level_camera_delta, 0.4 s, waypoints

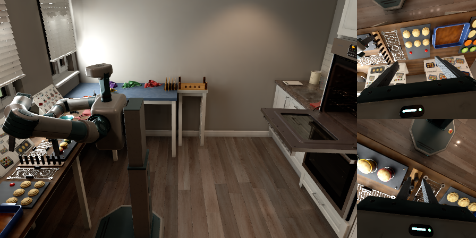R -828 951 1495, 0 100 0, 30 0 -96, 36. L -862 701 1203, -33 94 0, 1 1 -100, 126. Base. Camera 1057, 0 42 91, 100 -1 0

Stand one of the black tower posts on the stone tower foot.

R499543501500499500500 L500500500500500501500 B500501500
